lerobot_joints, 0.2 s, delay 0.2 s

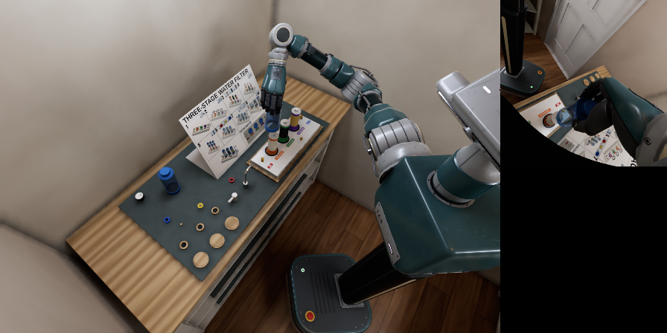R joints -29 70 57 92 112 -113 -77, 303 -488 309, 1 1 -100, 21 98 1, 49, tips 15 15 124, 21 76 126, 4 81 125, -13 75 121, -28 75 109. Torso joints 767. Base. Camera 429 215 954, -2 -57 -82, -100 5 0
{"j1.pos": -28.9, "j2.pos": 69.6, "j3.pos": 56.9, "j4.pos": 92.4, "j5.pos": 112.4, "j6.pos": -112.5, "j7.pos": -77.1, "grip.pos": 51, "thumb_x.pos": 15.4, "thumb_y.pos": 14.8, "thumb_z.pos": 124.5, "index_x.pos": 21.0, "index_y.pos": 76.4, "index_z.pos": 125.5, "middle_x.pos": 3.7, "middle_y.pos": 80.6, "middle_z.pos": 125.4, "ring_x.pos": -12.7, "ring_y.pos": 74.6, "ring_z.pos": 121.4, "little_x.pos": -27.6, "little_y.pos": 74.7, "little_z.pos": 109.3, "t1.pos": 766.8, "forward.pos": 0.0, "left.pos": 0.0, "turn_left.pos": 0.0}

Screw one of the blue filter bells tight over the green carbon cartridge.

{"j1.pos": -53.8, "j2.pos": 70.0, "j3.pos": 76.4, "j4.pos": 83.3, "j5.pos": 114.8, "j6.pos": -115.3, "j7.pos": -91.9, "grip.pos": 36, "thumb_x.pos": 13.4, "thumb_y.pos": 38.8, "thumb_z.pos": 119.5, "index_x.pos": 20.9, "index_y.pos": 64.5, "index_z.pos": 123.4, "middle_x.pos": 4.1, "middle_y.pos": 73.6, "middle_z.pos": 124.0, "ring_x.pos": -12.6, "ring_y.pos": 70.5, "ring_z.pos": 120.8, "little_x.pos": -27.5, "little_y.pos": 74.5, "little_z.pos": 109.3, "t1.pos": 766.3, "forward.pos": 0.0, "left.pos": -0.1, "turn_left.pos": 0.0}
